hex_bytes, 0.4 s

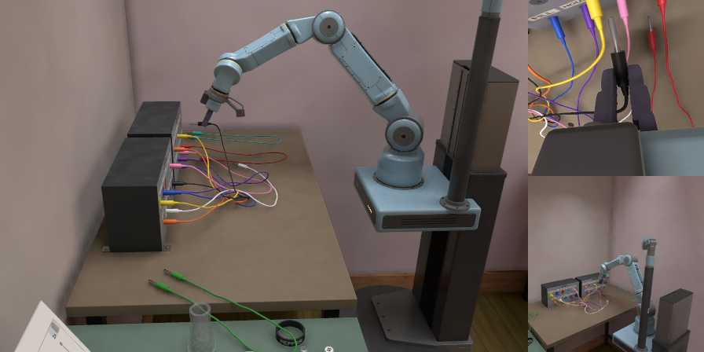R -184 581 1637, -42 91 0, 1 0 100, 12. Base. Camera 748, 1 43 90, 100 -1 0

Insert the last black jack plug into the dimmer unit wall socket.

89F9A69EB84D7F5757FFF800800800
